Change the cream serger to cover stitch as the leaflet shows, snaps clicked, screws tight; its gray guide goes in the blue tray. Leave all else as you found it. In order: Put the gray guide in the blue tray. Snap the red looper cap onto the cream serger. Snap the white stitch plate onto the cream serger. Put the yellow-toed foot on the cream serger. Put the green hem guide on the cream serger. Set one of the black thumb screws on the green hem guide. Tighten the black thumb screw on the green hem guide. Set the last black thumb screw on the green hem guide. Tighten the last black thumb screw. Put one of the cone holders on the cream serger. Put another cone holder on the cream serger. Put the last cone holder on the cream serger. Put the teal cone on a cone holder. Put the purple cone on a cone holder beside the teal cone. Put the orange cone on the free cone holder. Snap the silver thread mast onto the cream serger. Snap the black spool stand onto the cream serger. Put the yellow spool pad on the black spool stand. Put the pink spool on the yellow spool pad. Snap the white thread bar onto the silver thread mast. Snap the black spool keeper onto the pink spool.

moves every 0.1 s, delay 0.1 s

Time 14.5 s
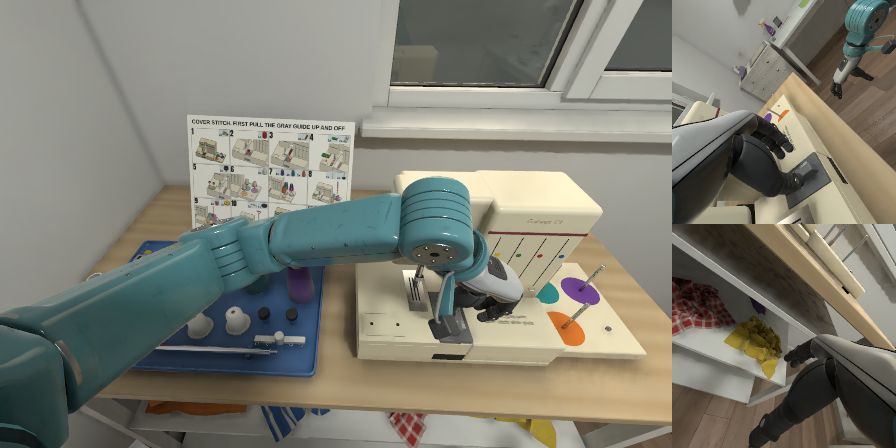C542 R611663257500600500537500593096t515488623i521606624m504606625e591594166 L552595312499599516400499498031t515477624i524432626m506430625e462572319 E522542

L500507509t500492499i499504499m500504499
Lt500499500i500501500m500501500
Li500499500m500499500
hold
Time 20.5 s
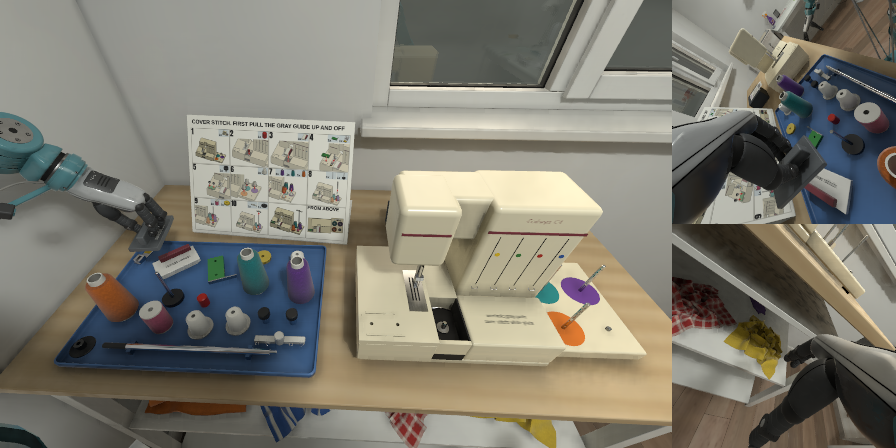C542 R611663257500600500537500593096t515488623i521606624m504606625e591594166 L405598354498598518401500490008t515464624i523441625m507441625e377530279 E522542

L464536484498492500500
L468535485498492500500
L477530489498494500500
L487524493499497500500
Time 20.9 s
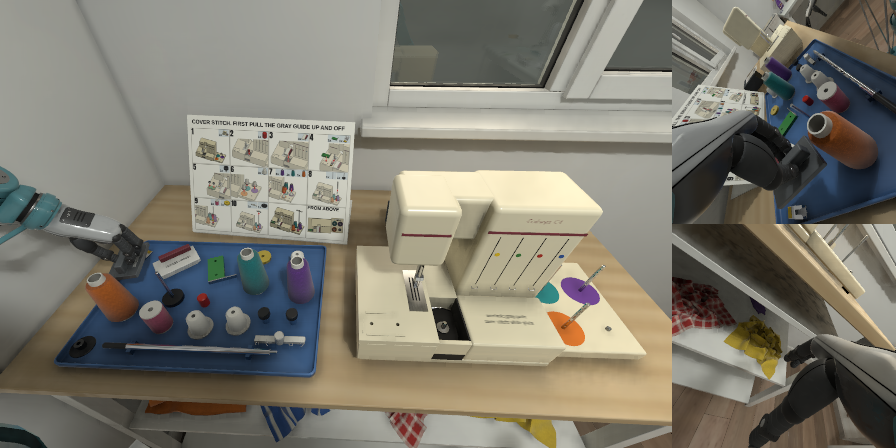C542 R611663257500600500537500593096t515488623i521606624m504606625e591594166 L392611349497599515402500480008t515464624i523441625m507441625e376530278 E522542

L494514497
hold
hold
Lt503475489
L501501500
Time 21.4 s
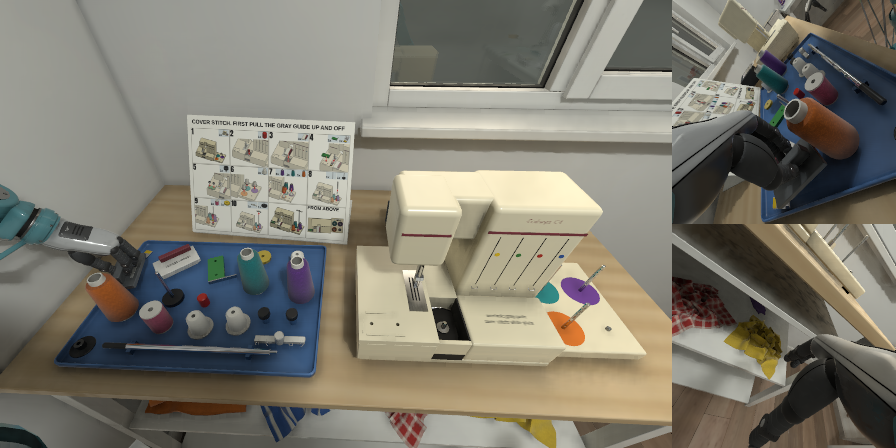C542 R611663257500600500537500593096t515488623i521606624m504606625e591594166 L390616348497599515402500478008t515464624i523441625m507441625e376532279 E522542

L502510501499500499500
L502518501
L501519501
L501514500
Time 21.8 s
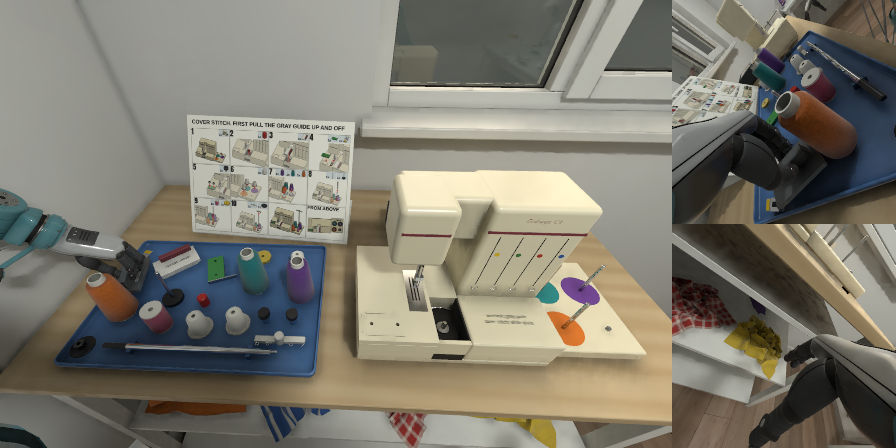C542 R611663257500600500537500593096t515488623i521606624m504606625e591594166 L391621348498599514402501478008t515464624i523441625m507441625e377535280 E522542

L501507500
L500502500
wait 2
Lt501487495i499507497m499507497
Lt501500500i500501500m500501500
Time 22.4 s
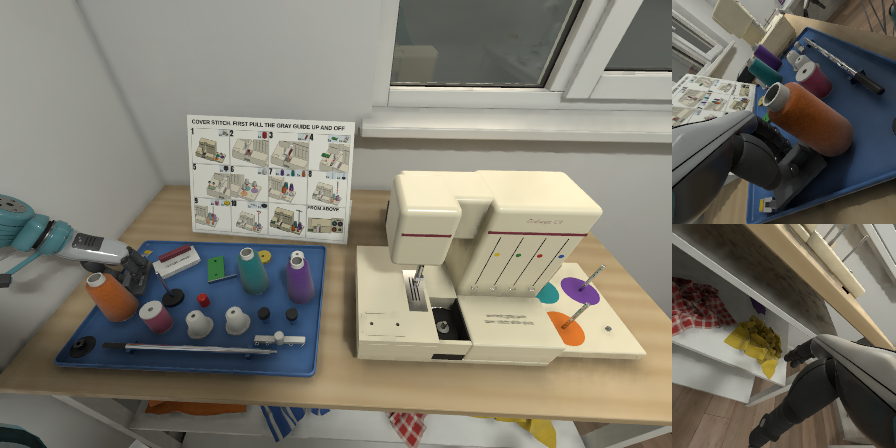C542 R611663257500600500537500593096t515488623i521606624m504606625e591594166 L391623348498599514402501478008t515465624i523441625m507441625e377537282 E522542

Lt500501500i500499500m500499500
Lt500501500i500498500m500498500
Lt500501500i500498500m500498500
Lt500502500i500497500m500497500
Lt500508500i500492500m500492500
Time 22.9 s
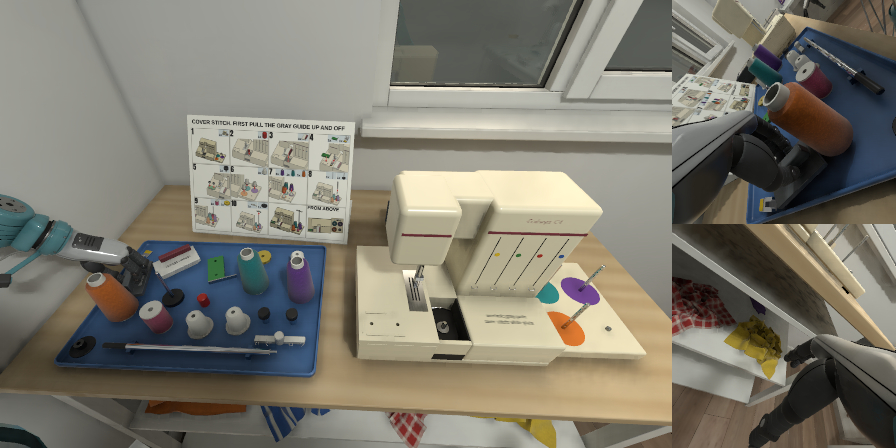C542 R611663257500600500537500593096t515488623i521606624m504606625e591594166 L391623348498599514402501478014t515468624i524438625m507439625e377537281 E522542

Li500493500
hold
hold
hold
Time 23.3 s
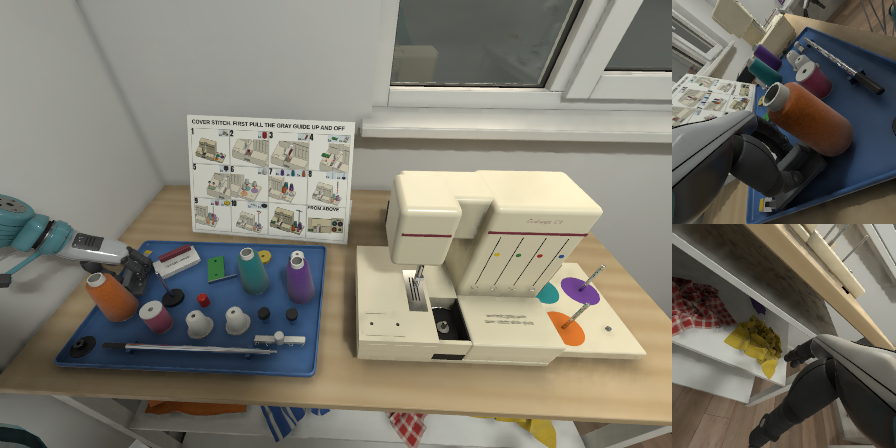C542 R611663257500600500537500593096t515488623i521606624m504606625e591594166 L391623348498599514402501478028t515475624i524432625m507431625e377537281 E522542

hold
L502494500
L506482500
L517473502499498501500
L535474504497495502500
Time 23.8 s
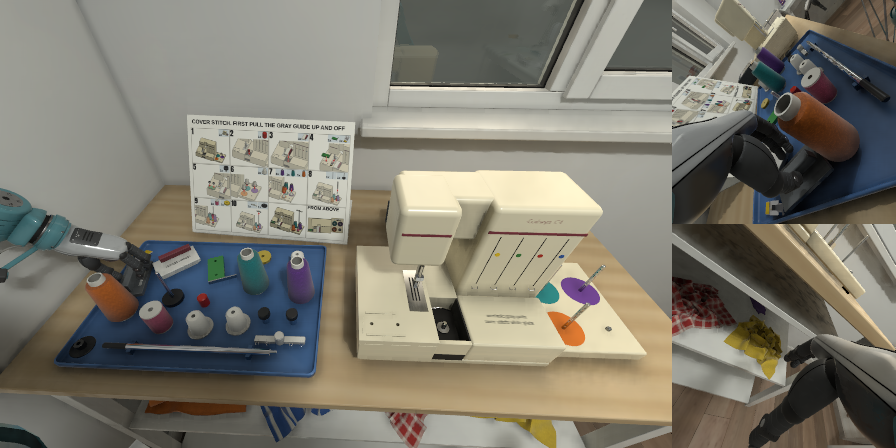C542 R611663257500600500537500593096t515488623i521606624m504606625e591594166 L394617348497599514403500477029t515475624i524432625m507431625e377533279 E522542

L548479506495494501500
L553484508494495500500
L554489506494495498500
L554495502494495497500
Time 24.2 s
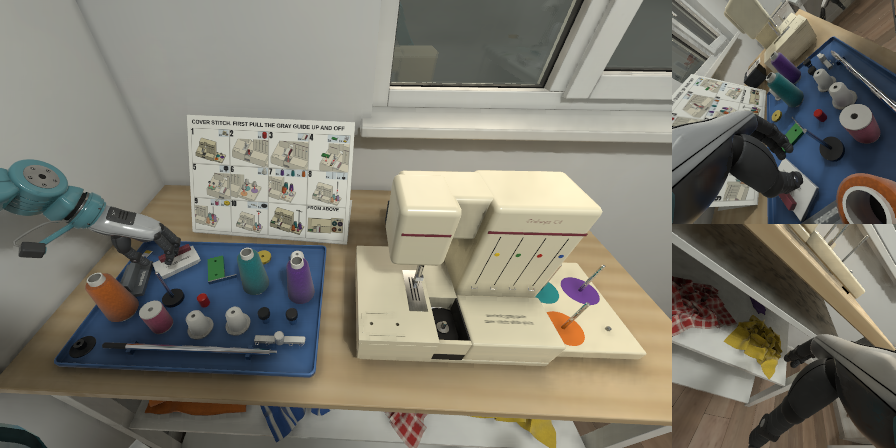C542 R611663257500600500537500593096t515488623i521606624m504606625e591594166 L415610351495600505405497470029t515475624i524432625m507431625e377533281 E522542

L548503490495494496500
L537513474497492496500
L524517466498492497500
L513515469499494498500
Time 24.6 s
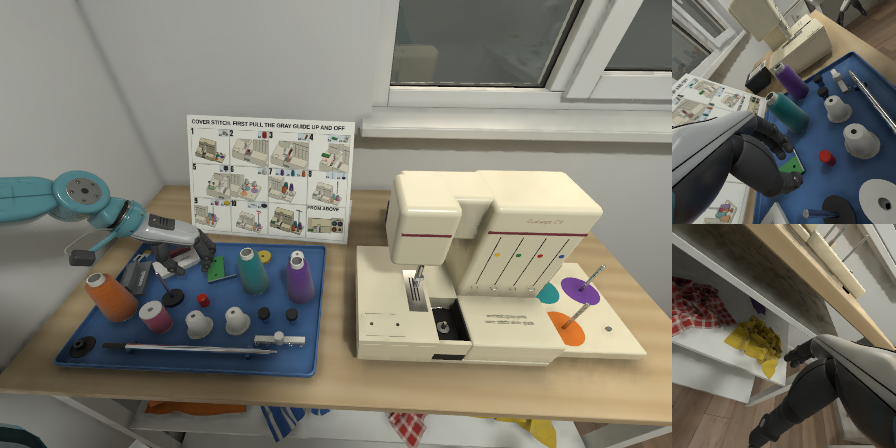C542 R611663257500600500537500593096t515488623i521606624m504606625e591594166 L432614342500600500408500460029t515475624i524431625m507431625e377532281 E522542

L506510480500496499500
L502505491
hold
hold
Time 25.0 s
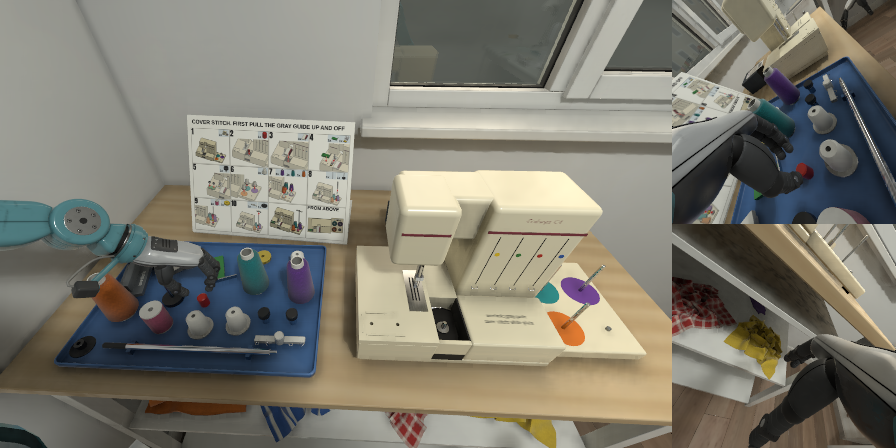C542 R611663257500600500537500593096t515488623i521606624m504606625e591594166 L434617336500600500410500457029t515475624i524431625m507431625e377529280 E522542

hold
L499510500
L499519500
L500521500
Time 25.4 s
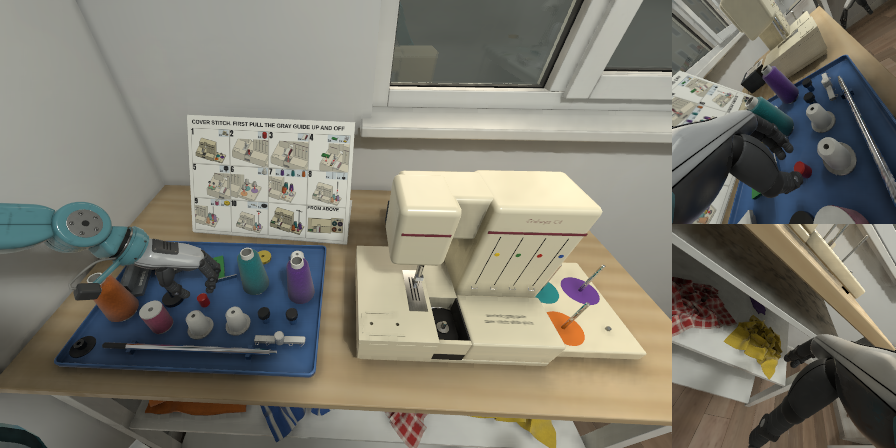C542 R611663257500600500537500593096t515488623i521606624m504606625e591594166 L433620336500600500410500457029t515475624i524431625m507431625e377531281 E522542

L500517500
L500510500
hold
hold
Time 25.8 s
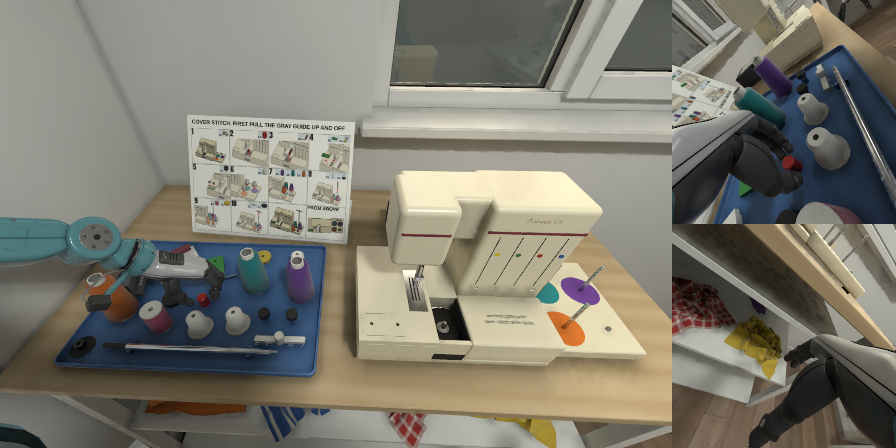C542 R611663257500600500537500593096t515488623i521606624m504606625e591594166 L433625336500600500410500457029t515475624i524431625m507431625e377534282 E522542

L500500500t500498500i500503500m500503500
Lt500496500i500505500m500505500
Lm500505500
Lt500496500i500505500m500506500
Lt500497500i500505500m500506500
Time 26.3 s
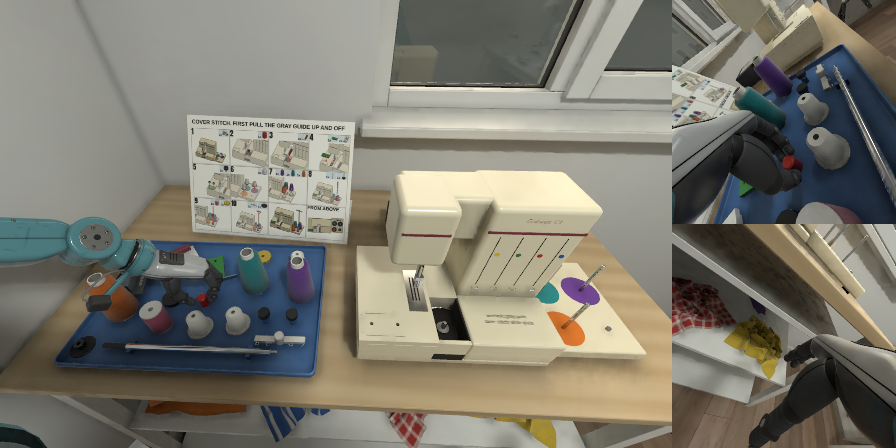C542 R611663257500600500537500593096t515488623i521606624m504606625e591594166 L433625336500600500410500457020t516471624i524437625m507437626e377534282 E522542

Lt500497500i500505500m500506500
Lt499497500i500505500m500506500
Lt499501500i500505500m500501499
Lt500494499i500503499m499503498
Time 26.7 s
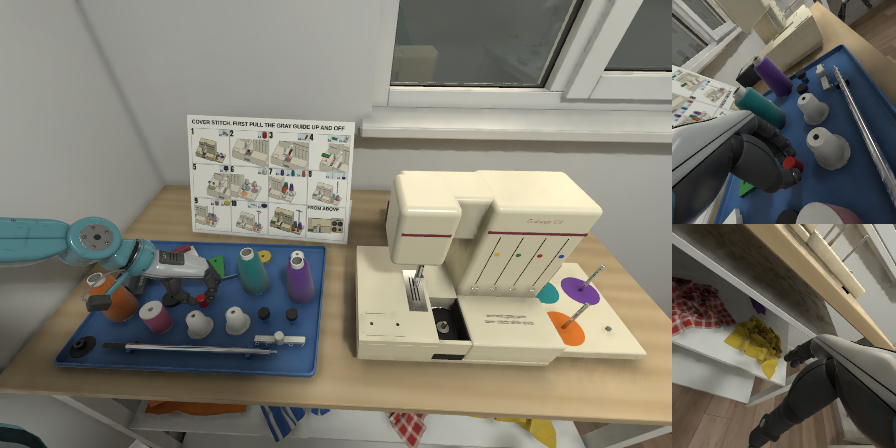C542 R611663257500600500537500593096t515488623i521606624m504606625e591594166 L433625336500600500410500457014t515470625i524441626m507441626e377534282 E522542

Lt502483495i499506497m499508496
Lt503474491i498509496m499511495
Lt502480493i498508497m500509496
Li498510497m500510496
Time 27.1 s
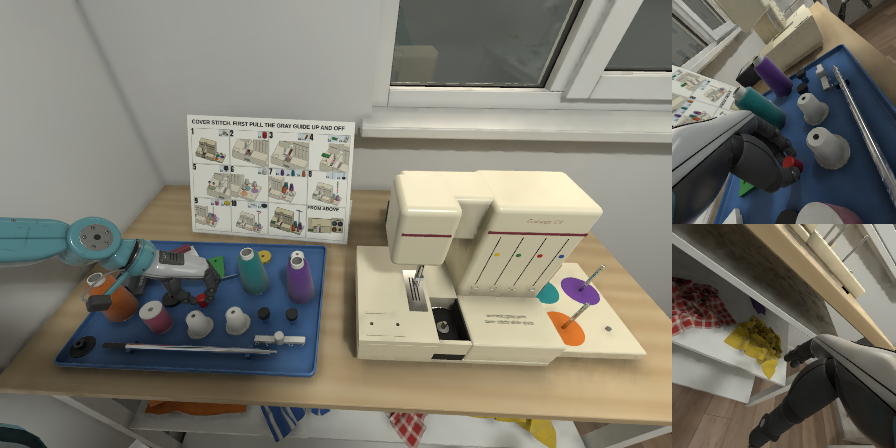C542 R611663257500600500537500593096t515488623i521606624m504606625e591594166 L433625336500600500410500457011t515468624i524442625m506442625e377534282 E522542

hold
hold
Lt502480493
hold
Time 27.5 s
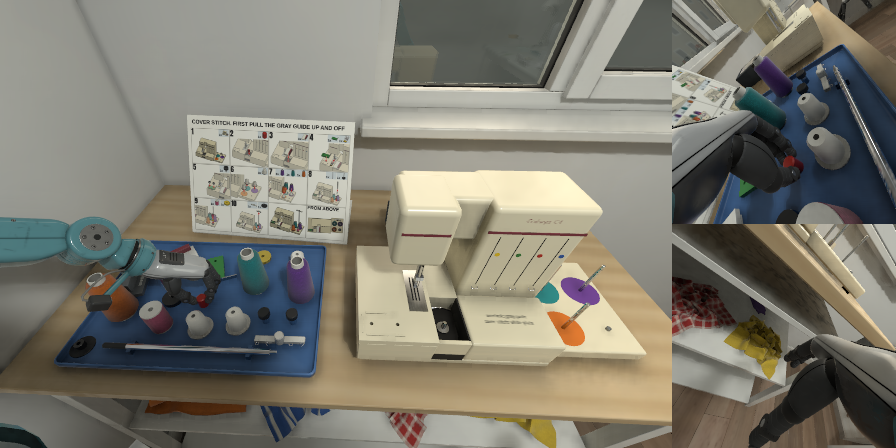C542 R611663257500600500537500593096t515488623i521606624m504606625e591594166 L433625336500600500410500457011t515468624i524442626m507442626e377534282 E522542

L500498500t503479493i497511496m498511495
L501487500500501500500t503478492m498512494
L503473500500503500500i497511495
L508461499501507499500
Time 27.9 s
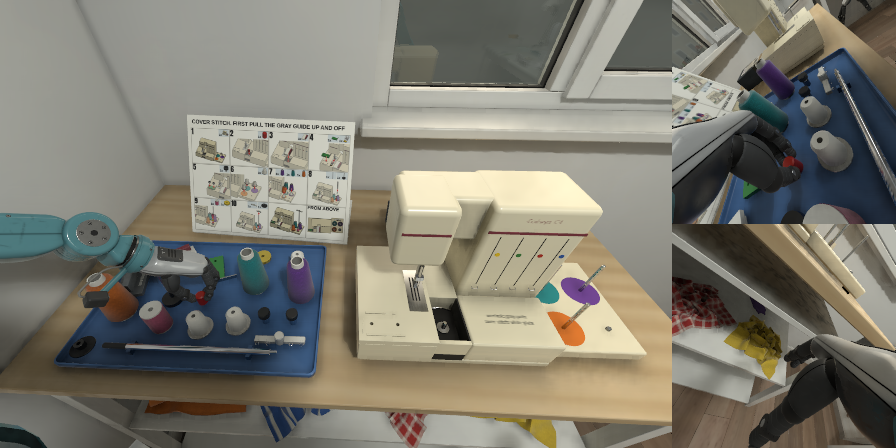C542 R611663257500600500537500593096t515488623i521606624m504606625e591594166 L434621336500600500409500458011t516468624i524442626m506443625e377533281 E522542

L513453499502511497500t502481493i498510496m500509496
L517449499502514496500t502479493
L519448499502515496500t502477491i498512495m500511495
L519449498501515496500t502474490i498514495m500512494
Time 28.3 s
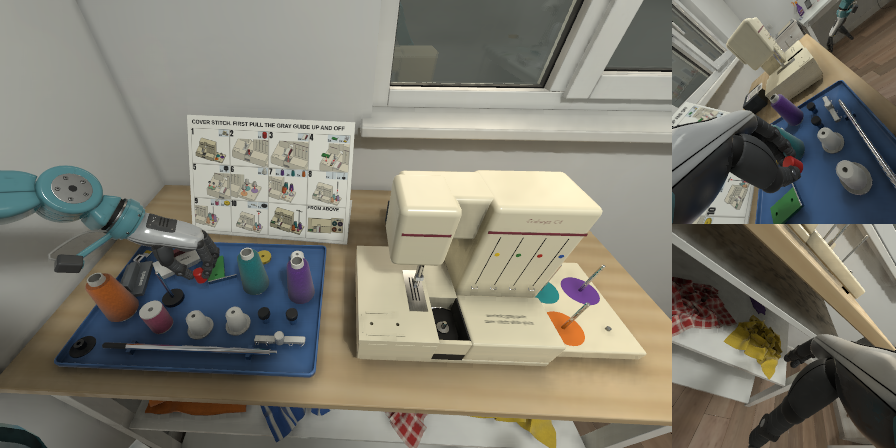C542 R611663257500600500537500593096t515488623i521606624m504606625e591594166 L441598336505600503403506477011t516468624i523442625m506443625e377526277 E522542

L519449498501515496500t502473489i498514494m500513493
L523450497501513496500
L527453495501510497500m499513494
L532456493501507498500
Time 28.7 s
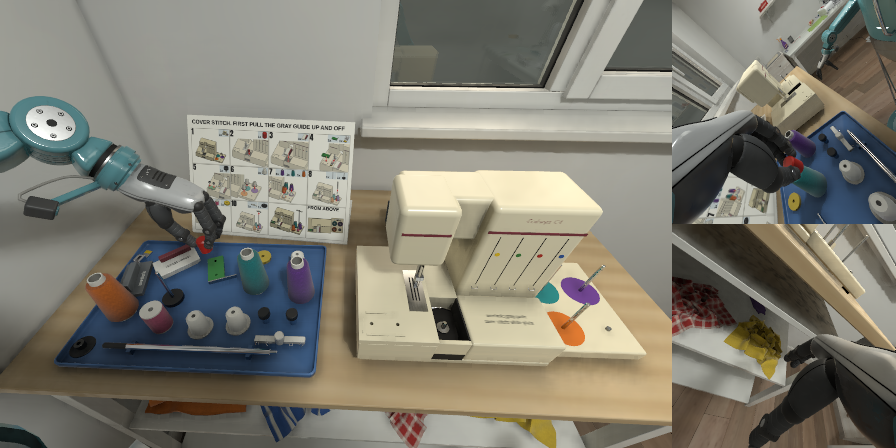C542 R611663257500600500537500593096t515488623i521606624m504606625e591594166 L451577334511599503401511496011t516468624i524442625m507443625e377530280 E522542

L536459491500504498500
L539463488500501499500t502476491i497512496m500512495
L542466487500498500500t502481494i498509497m500509496
L545469486501496501500t502480493i498510496m500510495
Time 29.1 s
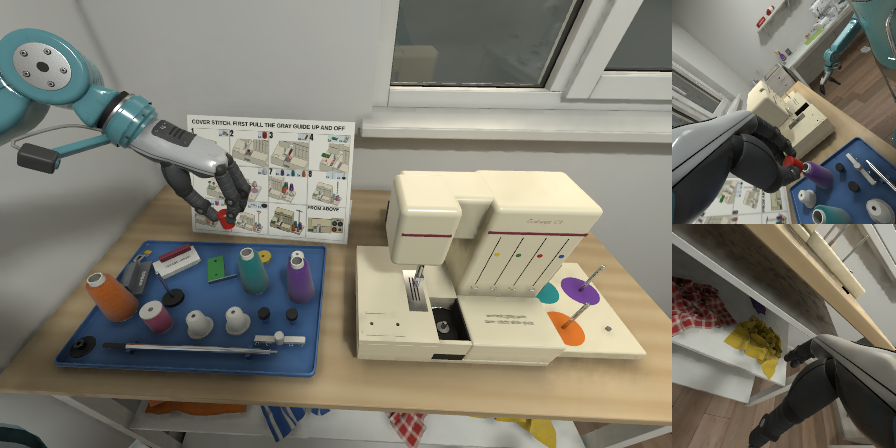C542 R611663257500600500537500593096t515488623i521606624m504606625e591594166 L467561330512599504401512498011t516468624i524442625m507442626e384545294 E522542

L547472485500495502500t502477491i498512495m499512494
L548475483500493502500t502474490i497513495m499513494
L549477482500491502500t503473489i497514495m499514493
L549479481500490502500
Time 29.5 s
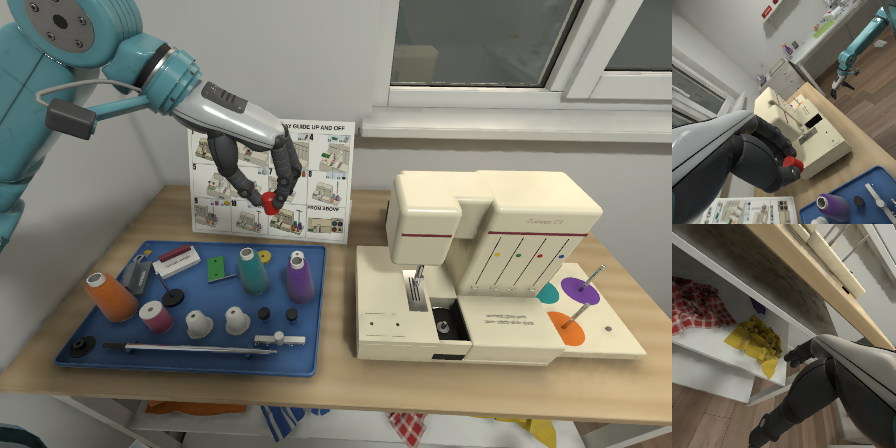C542 R611663257500600500538500593096t515488623i521606624m504606625e591594166 L487550323508600506401508488011t516468624i524442625m507442626e404549314 E522542

L550481481499489503500
L551483481499488503500
L551485481499487503500
L551487482499486503500
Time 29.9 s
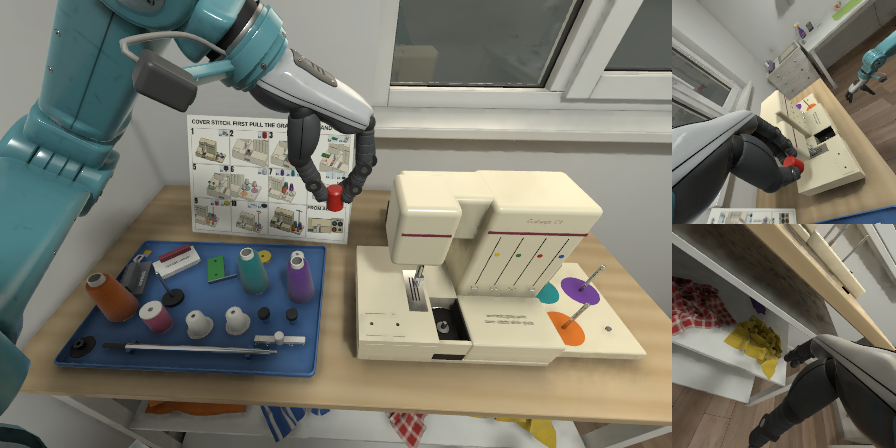C542 R611663257500600500538500593096t515488623i521606624m504606625e591594166 L506543316502600506404503474011t516468624i525443625m508442626e423541324 E522542

L552490482499485502500e559468505
L553494484499484502500e553461497
L553498486498483502500e551465492
L549505489498482501500e547476490
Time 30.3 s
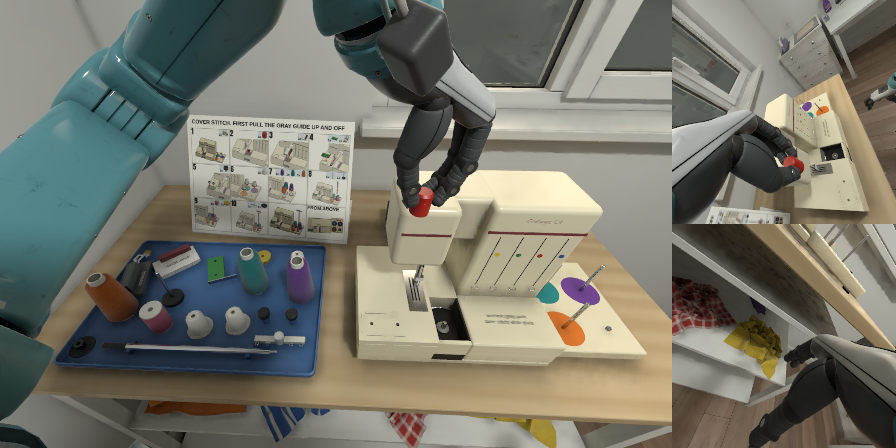C542 R611663257500600500537500593096t515488623i521606624m504606625e591594166 L531539308495600503414497450011t516468624i525443625m508442626e454523326 E522542

L544513493498481500500e540479488
L535524499499481499500e526482489
L527533504499481498500e519493493
L518542510499481497500e516510498
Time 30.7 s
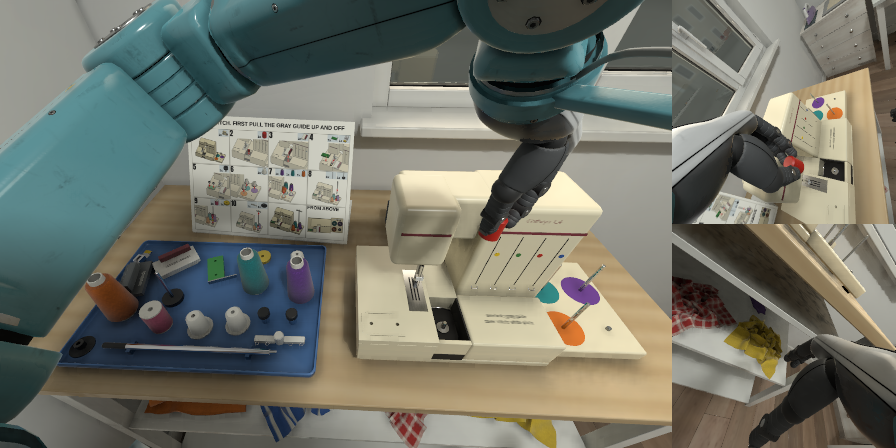C542 R611663257500600500538500593096t515488623i521606624m504606625e591594166 L545546306494600501429496430011t516468624i525443625m508442626e466517322 E522542

L512550514499482496500e512520502
L509553515500482496500t504472489i496513494m497514493e511526503
L507552515501482497500e511527502
L505548511501486498500e510526501
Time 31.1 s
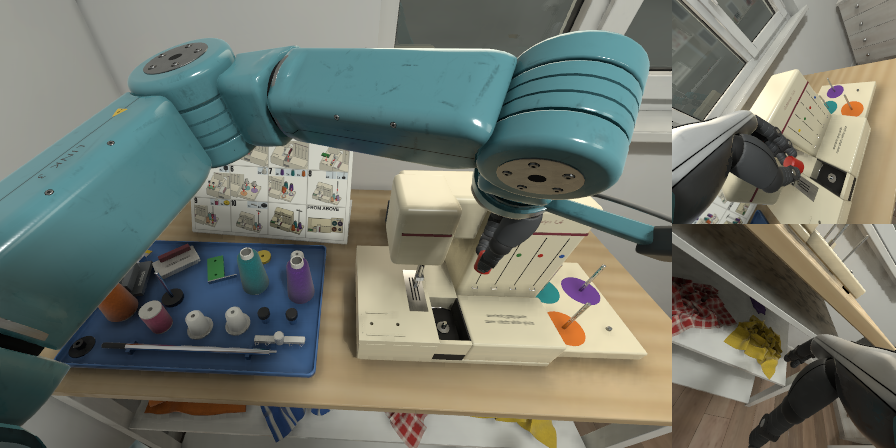C542 R611663257500600500537500593096t515488623i521606624m504606625e591594166 L551570313499600499453499412010t516468624i524442625m506443626e473526322 E522542

L503545507501492498500e506524501
L501543504500496499500t503476490i497513495m500512494e504523501
L500541501t502482493i498510496m500509495e502523501
L500541500e501528501
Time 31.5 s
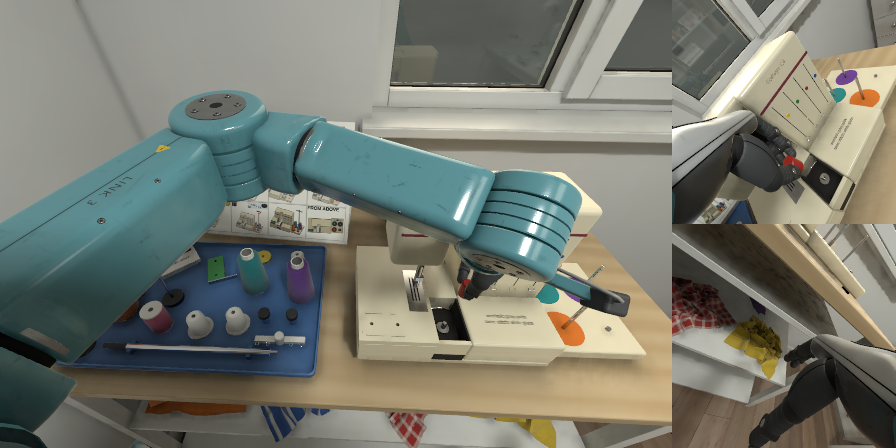C542 R611663257500600500537500593096t515488623i521606624m504606625e591594166 L552586315500600499461500408010t517467624i524442625m506443625e475534322 E522542

L500539500t501481493m500509496
L500535500m500508496
L500527499
L500515499
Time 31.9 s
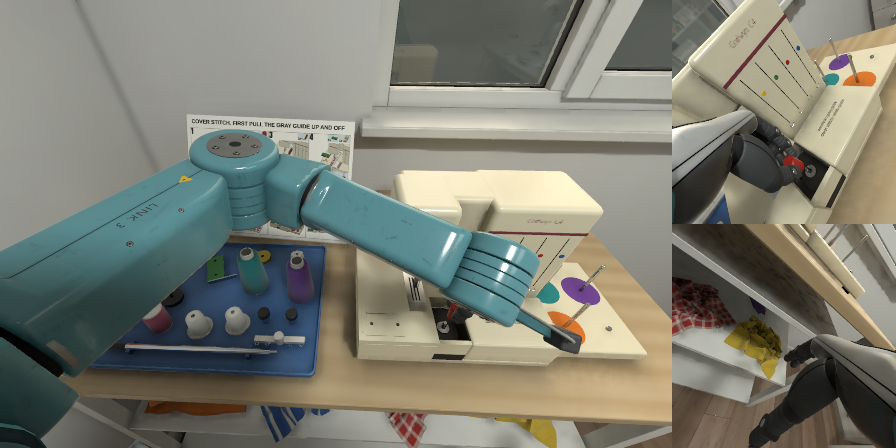C542 R611663257500600500537500593096t515488623i521606624m504606625e591594166 L552603314500600499460500408011t518468624i524442625m506443625e475546322 E522542

L500505500
Lt499481493
hold
L500501501
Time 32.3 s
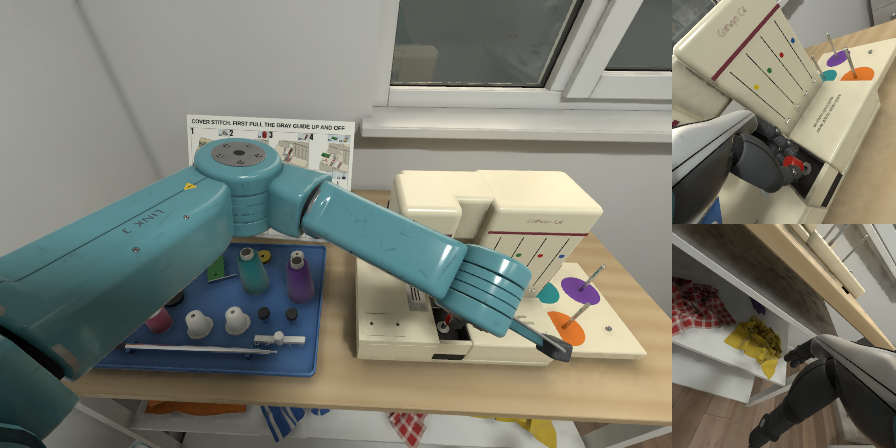C542 R611663257500600500537500593096t515488623i521606624m504606625e591594166 L552604314501600499460500408011t517468624i524442625m506443625e475547322 E522542

L501508505501500502500t500479493i497512496m500510496
L501516509501500503500m500511495
L501518508t501479492
L500515505
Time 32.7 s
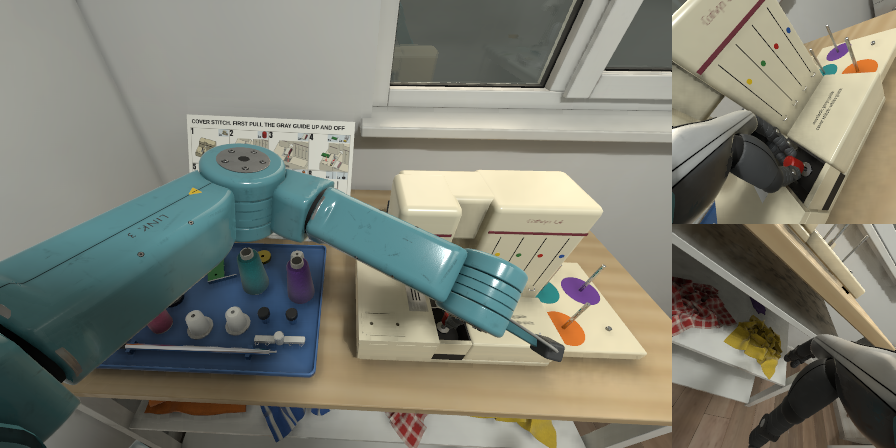C542 R611663257500600500537500593096t515488623i521606624m504606625e591594166 L552609317498600500460499408011t516468624i524442625m507442626e476548321 E522542

L500514502
L500514500
L500514500t502475490i497513494m498512494
L500512500t502472488i497515493m498514493e502503498
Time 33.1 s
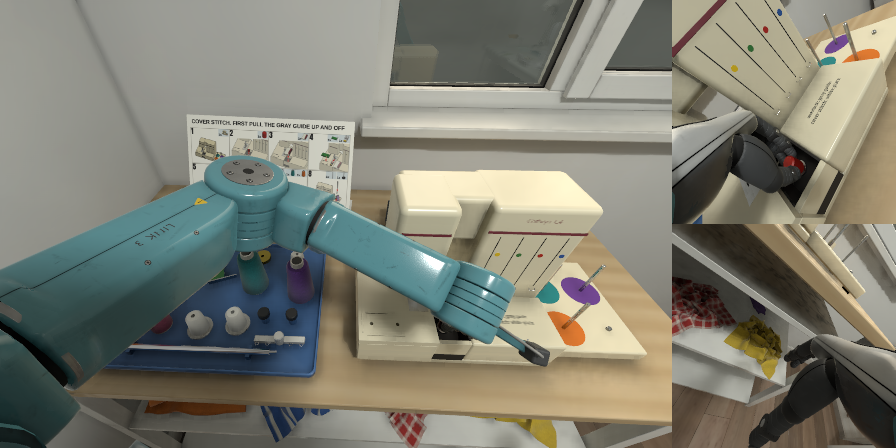C542 R611663257500600500537500593096t515488623i521606624m504606625e591594165 L552615318498600500460500408011t516468624i524442625m507442626e476552321 E522542

L499509499t503469487i497516493m498515493
Li497515494m499514493
hold
hold
